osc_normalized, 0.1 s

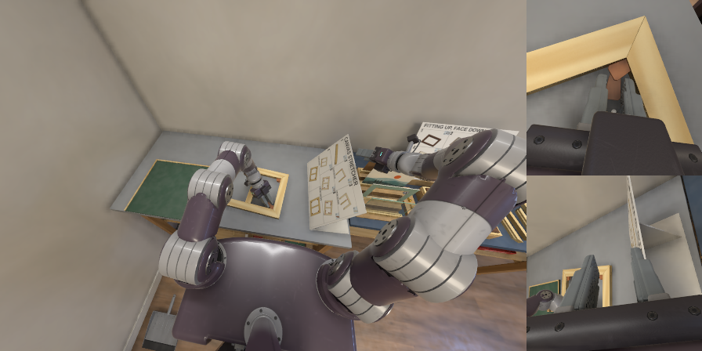R 525 -317 347, 69 39 -62, 4 -87 -50, 40. L 415 43 19, -37 -49 -79, -81 59 1, 19. Base. Camera 14 9 879, 55 9 -83, 15 -99 0

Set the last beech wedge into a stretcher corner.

[0.000, 0.000, 0.000, 0.000, 0.000, 0.000, 0.15, 0.000, 0.000, 0.000, 0.000, 0.000, 0.000, 1.00, 0.000, 0.000, 0.000]
